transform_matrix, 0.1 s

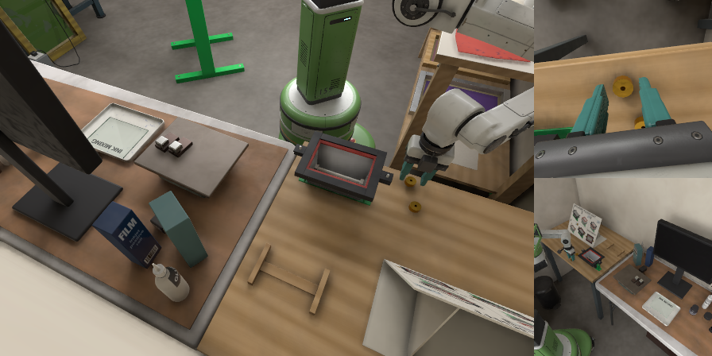R 651 -128 34, 0 0 -100, 66 75 0, 42. Base. Camera 957 -636 692, -55 18 -81, 35 94 -3
matrix: -0.749 0.663 0.000 0.651 0.663 0.749 -0.001 -0.128 0.000 -0.001 -1.000 0.034; gripper: 0.042
base: 0.000 0.000 0.000

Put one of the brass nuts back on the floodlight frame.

matrix: -0.748 0.663 0.000 0.652 0.663 0.748 -0.001 -0.128 0.000 -0.001 -1.000 0.017
